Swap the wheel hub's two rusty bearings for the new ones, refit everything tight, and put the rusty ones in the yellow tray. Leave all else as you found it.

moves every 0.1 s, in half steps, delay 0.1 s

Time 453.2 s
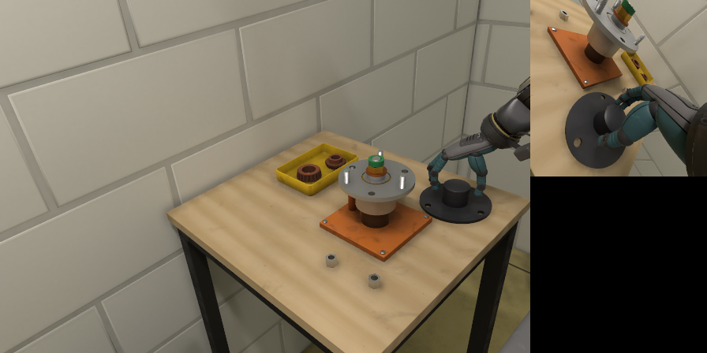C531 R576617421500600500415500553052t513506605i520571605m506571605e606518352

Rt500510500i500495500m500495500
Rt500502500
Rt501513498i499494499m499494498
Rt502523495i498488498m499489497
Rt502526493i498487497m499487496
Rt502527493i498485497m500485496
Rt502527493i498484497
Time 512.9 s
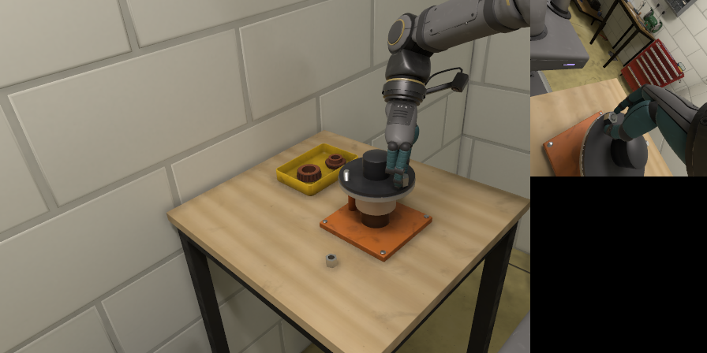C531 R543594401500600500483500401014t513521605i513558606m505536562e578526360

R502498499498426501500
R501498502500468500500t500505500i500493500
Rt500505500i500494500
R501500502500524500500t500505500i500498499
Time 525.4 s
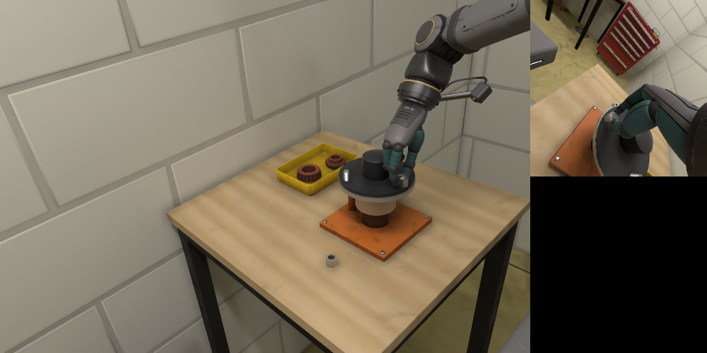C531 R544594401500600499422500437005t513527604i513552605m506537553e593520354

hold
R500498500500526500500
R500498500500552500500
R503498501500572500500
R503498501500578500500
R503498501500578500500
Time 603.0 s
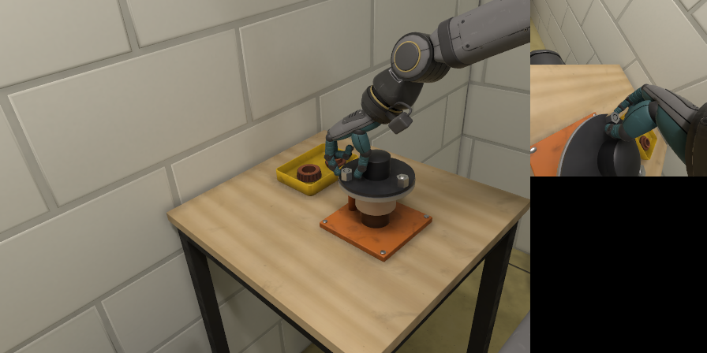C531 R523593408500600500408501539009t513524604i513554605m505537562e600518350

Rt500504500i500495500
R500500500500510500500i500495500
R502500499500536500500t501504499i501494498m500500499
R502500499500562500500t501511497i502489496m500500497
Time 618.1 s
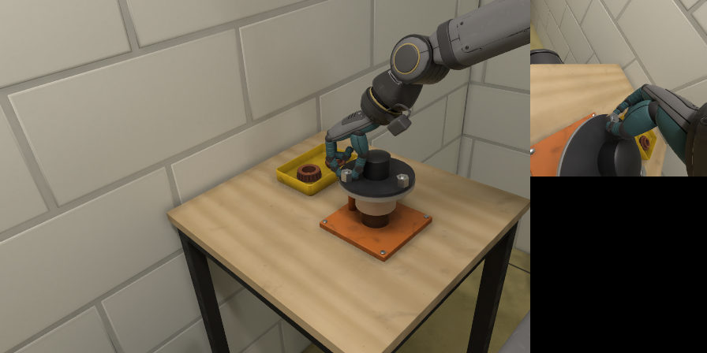C531 R523594408501600500420501560004t513527604i514552605m505536560e601518349

R499500498500590500500m500500497
R500500500501600502500
R500498500503614501500m500500497
R500498500503630501500
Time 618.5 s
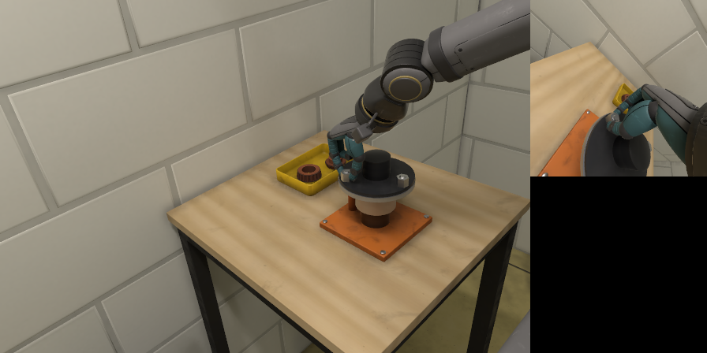C531 R523594408500600499455501589004t512527604i513552605m505536557e598518348

R500498500502640499500
R500498500502646499500t503515495m500500498
R499500498502646499500e381548512
R499500498502638499500
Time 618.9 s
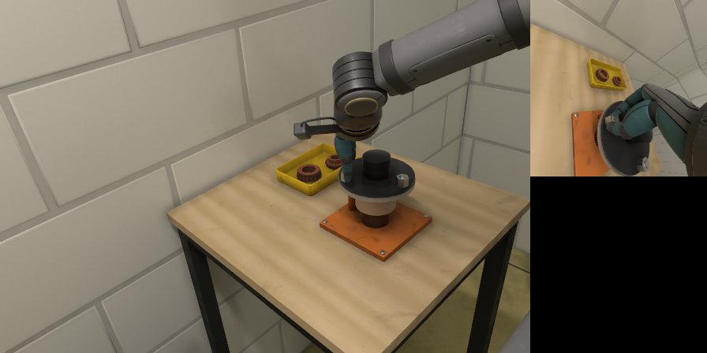C531 R523594408499600499532501595004t512527604i513551605m505536555e582523351

R498500497502598499500
R498498497501554497500t502512496i502487495m500501499
R499498498t501504499i501495499m500501500
R499498498499496498500t500499500i500500499m500500501
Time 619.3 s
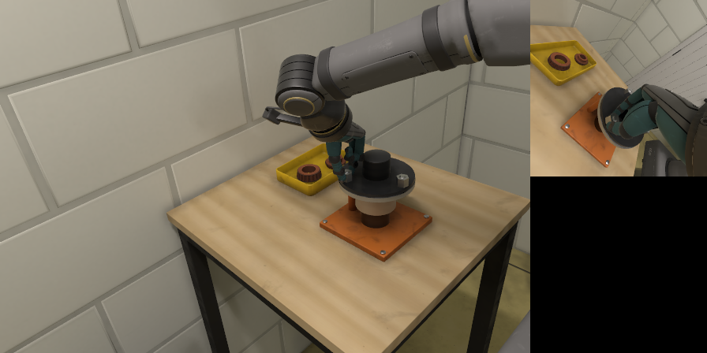C531 R523594408500600500576500565005t512527604i513552605m505537554e572528352

R500500500500454500500t500498500i500501500m500499501
R501500502498408501500t500497500i500501500
R503500501498374501500t500497500i500501500
R503498501500360500500t500497500i500502500
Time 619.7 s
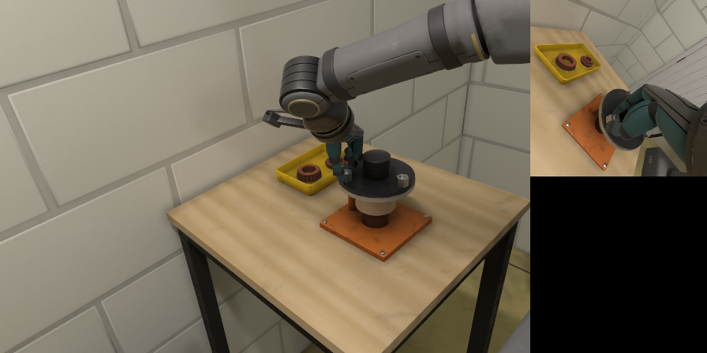C531 R523594408500600500554500584008t512524604i513554606m506536554e581523350

R501498502500356500500
R501498502500358500500
R500500500498370501500t500499500i500501500m500500501
R498500501499384503500i500501500m500500504
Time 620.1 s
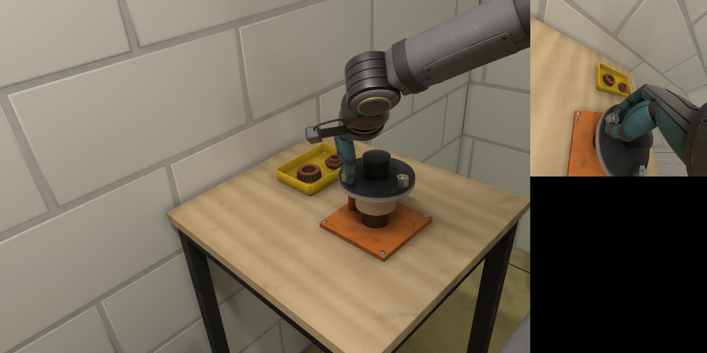C531 R523594408501600499475501597011t512522604i513556606m506536554e598518348

R499498503499398503500i500501500m500500505
R499496506501408502500i500501500m500500502
R500498507501414502500m500500502
R499498506501416502500t501500501i500499500m500501504
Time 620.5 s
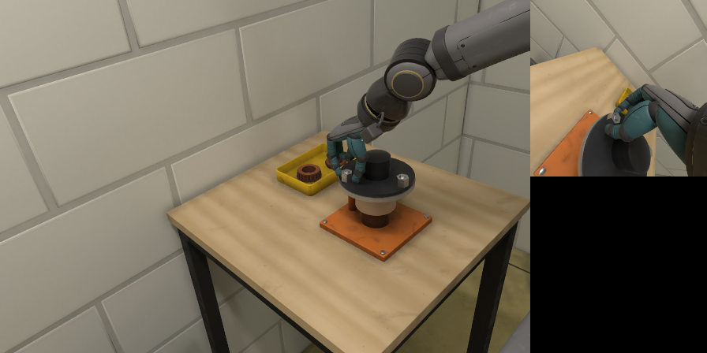C531 R523594408501600499422501562012t512522604i513557606m506536558e601518349

R498498504501432502500t501504501i500494500
R497496502501456502500
R497498499501480502500t500505500i500494500
Rt500506500i501495500
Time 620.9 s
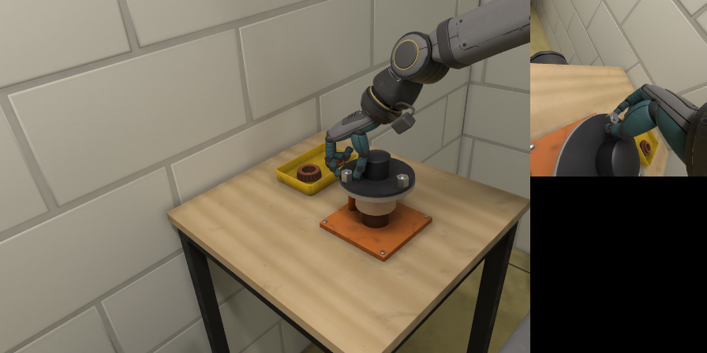C531 R523594409500600500407500536008t513524605i513553606m506537562e599518350

R500500500t500506498i501494498
Rt501512496i502488496m500500498
Rt502518493i503482492m500500497
hold
Rt503518494i503482493m500500497
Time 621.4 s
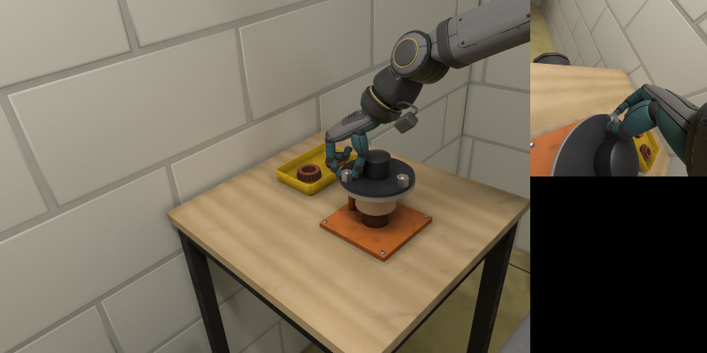C531 R523594408500600500406500535005t512526604i513551605m506537559e599518350

Rm500500497
R501498502500506500500
R503500501500530500500m500500497
R503500501500556500500
R502500499500574500500
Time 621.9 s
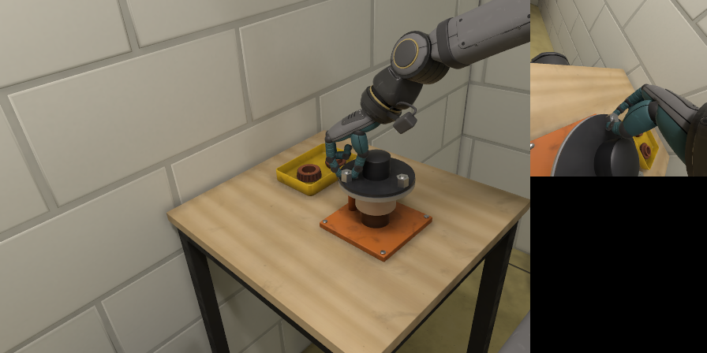C531 R523594409500600500410500543005t513527604i513551605m506537556e601518349

R502500499500582500500m500500498
R501500497500588500500
R500500500500596500500
R500500500503610501500m500501498
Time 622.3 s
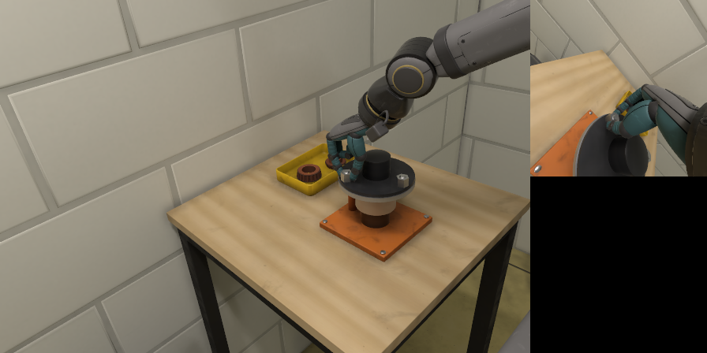C531 R523594408500600499445501583004t512528604i513552606m506537554e601518348

R500500500503626501500
R500498500503638501500
R499498498502644499500
R499500498502646499500e381542512
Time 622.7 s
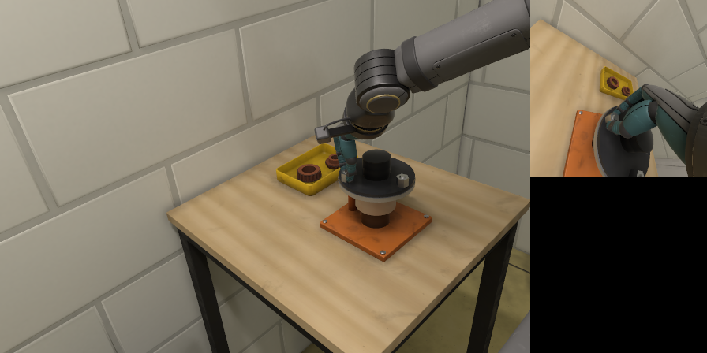C531 R523594408499600499516501599005t512527604i513551606m506538553e589521350

R499500498501644497500
R498500497502612499500
R499500498501568497500t503516495i503483494
Rt501507498i501492498
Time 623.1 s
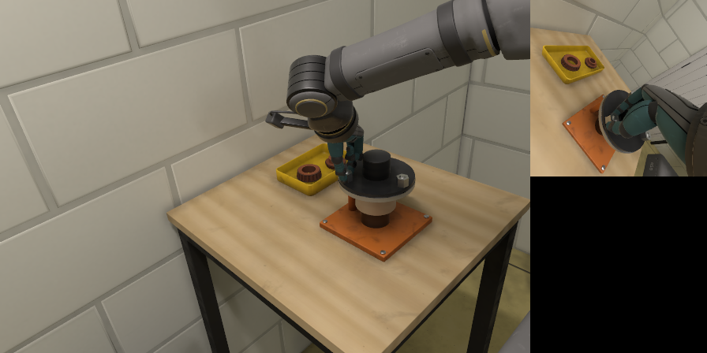C531 R523594408500600500572500570005t512527604i513551606m506538553e573528352

R499500498500506500500t500499500i500500499
R500500500498468501500i500501500
R501500502498420501500t500498500i500501500
R501498502498382501500t500497500i500501500
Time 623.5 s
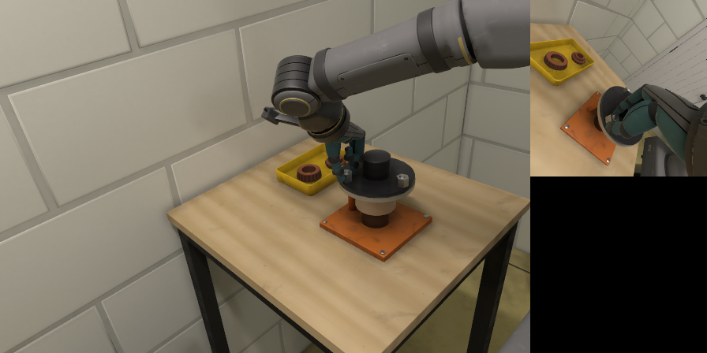C531 R523594408500600500571500571007t512526604i513554606m506538553e575526351

R503498501500362500500t500495500i500503500
R503498501500358500500t500495500i500504499m500498503
R501500502500356500500t500497500m500497504
R501500502500364500500m500499507
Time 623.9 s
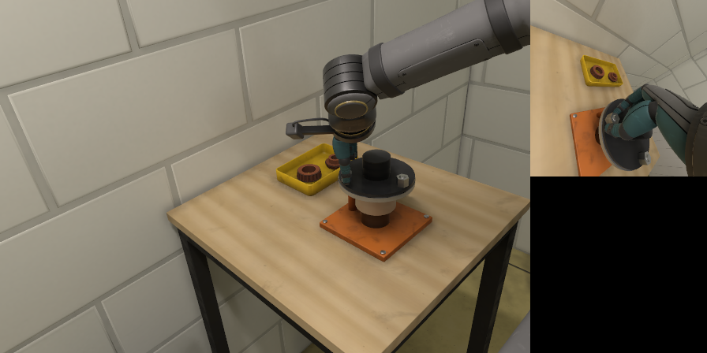C531 R523594408500600499491501600013t512521605i513557605m506536555e593519349

R499498503501378502500m499499506
R499498503501394502500m499501505
R498496504501406502500i500499500
R499498506501414502500
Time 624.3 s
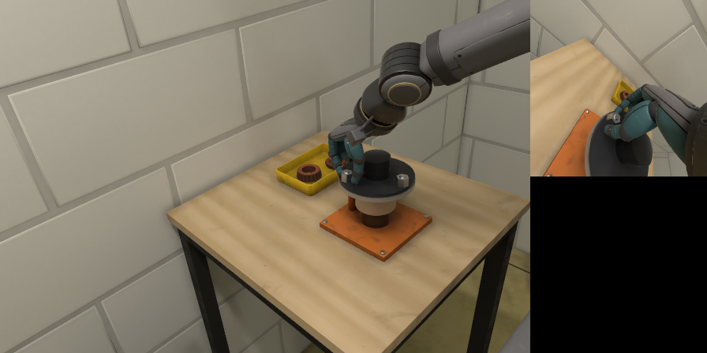C531 R523595408501600499432501573014t512521604i513558605m505536561e601518348

R499498506501416502500m500500501
R498498504501426502500t500505500i500497500m500500501
R497496502499448503500i500492500
Rt500505500i500491500
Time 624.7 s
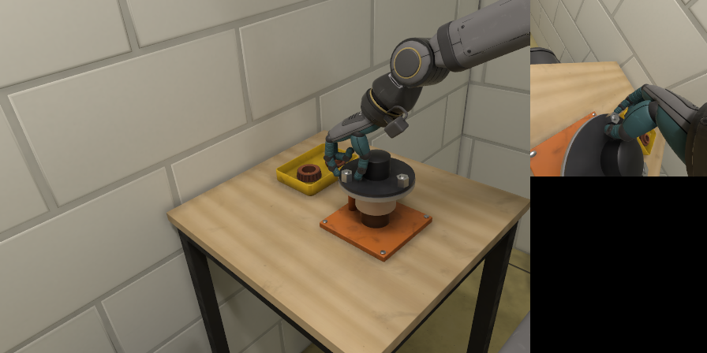C531 R523594408501600500409501542011t512522605i513557605m505536562e600518350

Rt500505500i500495500
R501500502500508500500t500502500
R503502501499532498500t501508498i501493498m500500499
R503502501499554498500t502514495i503486495m500500497
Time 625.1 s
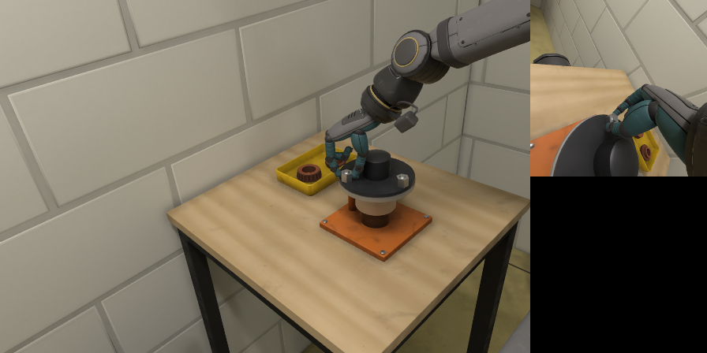C531 R523594408500600500409500540006t512525605i513552606m505536562e600518350

R502502499500566500500t502518493i503483493
R500500500502570499500t502516494m500500497
R500500500502574499500t502516495i502481493m500500497
R500500500500582500500i503482493
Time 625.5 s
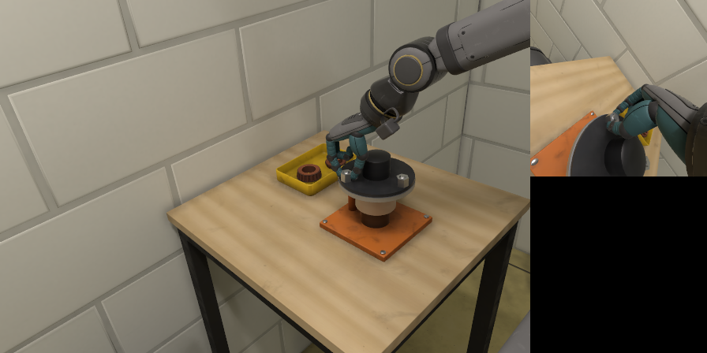C531 R523594408501600499427501568004t512527604i513552605m505537559e601518348

R500500500501600502500m500500497
R500498500503600501500
R500498500503572501500
Rt504517494m500500498
